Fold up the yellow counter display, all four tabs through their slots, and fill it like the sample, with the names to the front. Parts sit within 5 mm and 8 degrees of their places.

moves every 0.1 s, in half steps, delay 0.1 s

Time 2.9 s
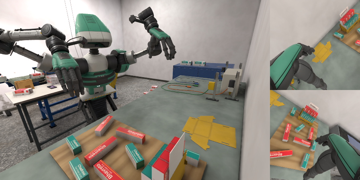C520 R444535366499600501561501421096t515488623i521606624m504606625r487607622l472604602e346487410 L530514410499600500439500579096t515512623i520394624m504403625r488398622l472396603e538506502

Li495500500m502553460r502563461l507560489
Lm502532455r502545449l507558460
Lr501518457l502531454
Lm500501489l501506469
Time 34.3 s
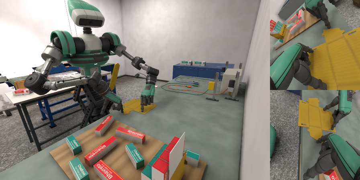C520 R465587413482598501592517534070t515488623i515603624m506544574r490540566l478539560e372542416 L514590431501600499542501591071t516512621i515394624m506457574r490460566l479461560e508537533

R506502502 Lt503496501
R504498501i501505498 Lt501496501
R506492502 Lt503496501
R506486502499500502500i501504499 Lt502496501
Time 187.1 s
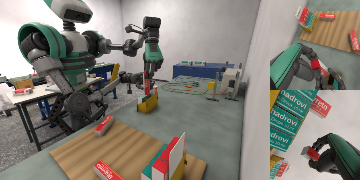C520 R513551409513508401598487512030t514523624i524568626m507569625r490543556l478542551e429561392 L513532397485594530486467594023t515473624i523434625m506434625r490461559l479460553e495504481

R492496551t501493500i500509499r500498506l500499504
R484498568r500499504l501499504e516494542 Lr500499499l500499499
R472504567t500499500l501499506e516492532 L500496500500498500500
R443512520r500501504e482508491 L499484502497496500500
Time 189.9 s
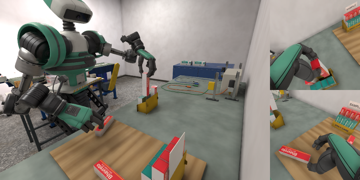C520 R455572362516587548595499470048t515515624i524578625m507578625r490540566l478539559e360559391 L514537418490598481419503558023t515472624i523434625m506434625r490457556l478458551e494521521

hold
R502512507500498500500e489490492 L497508500500500497500
R505526514e478482489 L496516499501500496500
R507538520500498503500e481488498 L497520498
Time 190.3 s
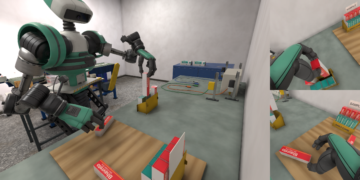C520 R455574363515587548596500471048t515515624i524578625m507578625r490540566l478539559e357557390 L514538418491598481419504558023t515472624i523434625m506434625r490457556l478458551e493522521

R509542524e493498512 L498520499
R510538523e495500516 L500524500
R507532518t500503500i500498500m500497500e488494506 L500526503
R503522512t500509500i500492500m500492500e489492502 L499518502
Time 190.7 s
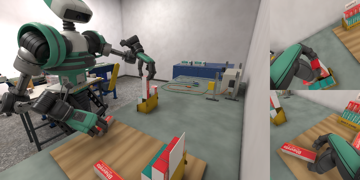C520 R457582368514587548596501471048t515515624i524578625m507578625r490540566l478539559e356556391 L513543417492598482419504559023t515472624i523434625m506434625r490457556l478458551e492524522

R501514508t500512500i500488500m500488500e493496502
R501506506t500510500i500489500m500489500
Rt501503499i499499500m500498499r500500499
R500500500t500499500i500501500m500499500r500501500
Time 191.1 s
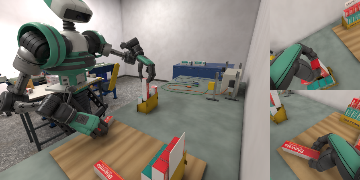C520 R457585369514587548596501471026t515526625i524567625m507567626r490540566l478539559e355556392 L513544417492598482419505559023t515472624i523434625m506434625r490457556l478458551e492524522

Rt500503499i500499500m500498499r500500499
Rt501508498i500495499m500495499r500500498l501500498
Rt501511497i499494499m499494498r500500497
Rt501510498r500500497l501500497
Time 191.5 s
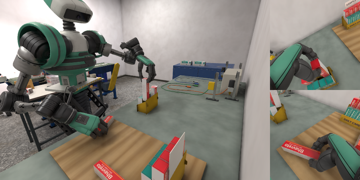C520 R457585369514587548596501471024t515527624i524567625m507566625r490540565l479539558e355556392 L513544417492598482419505558023t515472624i523434625m506434625r490457556l478458551e492524522

Ri499495499r500500497
Rr500500497l501500498 L500504500
Rr500500497l500500498 L503522500
Rt500509498r500500497l500500498 L503544500500498500500
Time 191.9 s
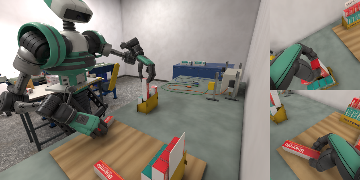C520 R457585369514587548596501471023t515528624i523566625m506566625r490540561l479539556e355556392 L513545417492598482419505559023t515472624i523434625m506434625r490457556l478458551e492525522

L503560502496498502500
Rr500501497l500501498 L502562504495500504500
L502554504494500505500
L500540503495500504500
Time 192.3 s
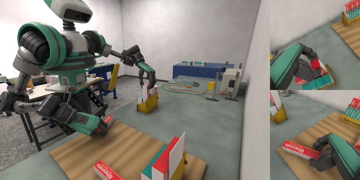C520 R457585369514587548596501471023t515528624i523566625m506566625r490540558l479540553e355556392 L514557418491597480419504558023t515472624i523434625m506434625r490457556l478458551e488530525

Rr500501499l500501498 L500526500496500502500
R500496500 L498514499497500500500
R501482498 L498510499
R508462493r499501499 L498508499t501493499i500504499m499504499
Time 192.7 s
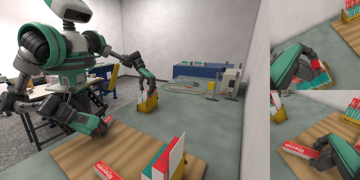C520 R457584369514587548596501471023t515528624i523566625m506566625r490541557l478541551e355556391 L514562418489597477418505558023t515472624i523434625m506434625r490457556l478458551e487532527

R520444483 Lt500498500i500501500m500501500
R536432472 Lt500501500i500499500m500499500
R560422467499504502500 L501498498t500501500i500498500
R582418471499512504500 L501496498t500501500i500498500m500498500
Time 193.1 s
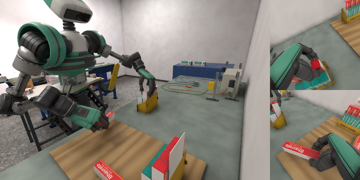C520 R463573365514587548596501471023t515528624i523566625m506566625r490542556l478541551e363558380 L514562418489597477418505558026t515474624i523433626m506433625r490457556l478458551e487532526

R602426484498528509500 L500494500t500502500i500497500m500497500
R613440503497542510500e616508435 L499490502t500503500i500497500m500497500
R616454525494552505500e616510465 L499476502t500502500i500497500m500497500r500501501l500501501e508486499
R615466547491554498500e615514494 L502460501500498503500t500502500r500501502
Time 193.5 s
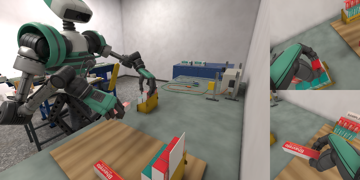C520 R484559363518588543587506451023t515528624i523566625m506566625r490542556l478541551e386559366 L514561417489597477418505558031t515476624i523430626m506430625r490457556l478458551e487531526

R606474569490554487500 L508442503498492509500t500507500i500493500m500493500r500502506l500501504
R594482588488552476500 L512430504493484520500t500508500i500493500m500493500r500501504l501502506
R570486603488548459500 L524424508489470534500t500506500r500501507
R548492609490544443500e487532590 L533424512485460546500r500501505l500500503
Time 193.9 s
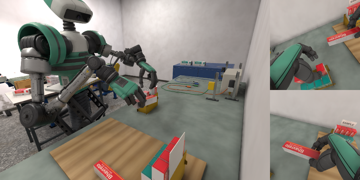C520 R506554376541588525563493422023t515528624i523566625m506566625r490542556l478541551e402564375 L515549418482595473414498551045t515483624i523423626m506423625r490459561l478460556e490527524

R510496593497530428500e419522574 L536432512482454554500r500501503l500500502
R478498569500512417500e369506554 L537440510481454556500r500500502
R456502542503496422500e354488531 L535452506482452557500r500500501
R452504527505484436500 L530462503484454555500l501500501
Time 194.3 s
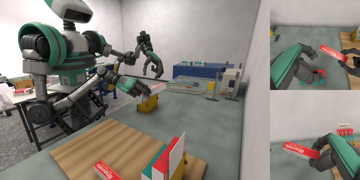C520 R509552392582556512537465414023t515527624i523566625m506566625r490542556l478541551e381566386 L523535420460579452408468524047t515484624i523422626m506422625r490460565l478460558e492525521

R471500516508480453500 L523476500486458549500
R493500512506482469500 L515490496486464542500
R504500508503488482500 L503502492490474530500l500501501
L496508489496484519500
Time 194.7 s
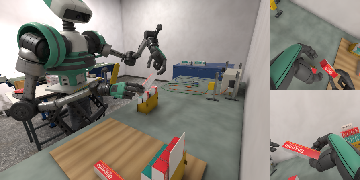C520 R505550396592529524536458417023t515527624i523566625m506566625r490542556l478541551e371563389 L526530418454558433420440503047t515484624i523422626m506422625r490460566l479460559e492527518

L493506490498492509500
hold
hold
hold
